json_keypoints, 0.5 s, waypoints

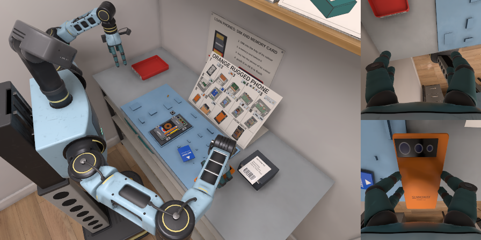R 477 -308 62, 0 0 -100, 21 -98 -1, 71, tips 19 -43 130, 19 44 131, -19 44 130, -19 -43 131. L 308 392 248, 0 0 -100, 0 -100 0, 112, tips 19 66 131, 19 -66 131, -19 -66 131, -19 66 131. Base. Camera 175 -588 900, 28 56 -78, 90 -44 1
{"right": {"points": [477.6, -308.4, 181.9, 467.9, -263.5, 62.2, 486.6, -352.3, 61.7], "thumb": [18.6, -43.2, 130.0], "index": [18.6, 43.8, 130.8], "middle": [-18.6, 43.7, 130.4], "ring": [-18.6, -43.3, 130.9]}, "left": {"points": [308.4, 391.9, 367.9, 308.1, 325.7, 248.1, 308.1, 457.4, 247.7], "thumb": [18.6, 66.0, 131.1], "index": [18.6, -66.1, 131.0], "middle": [-18.6, -66.1, 131.0], "ring": [-18.6, 66.0, 131.1]}, "base": [0.0, 0.0, 0.000]}

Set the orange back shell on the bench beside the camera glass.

{"right": {"points": [484.9, -351.7, 141.9, 476.9, -314.6, 22.0, 492.4, -388.8, 21.9], "thumb": [18.6, -8.1, 122.6], "index": [18.6, -8.6, 113.8], "middle": [-18.6, -9.7, 112.5], "ring": [-18.6, 8.8, 113.8]}, "left": {"points": [308.3, 392.2, 367.7, 308.1, 326.2, 247.8, 308.1, 457.9, 247.6]}, "base": [-0.3, -0.1, -0.001]}
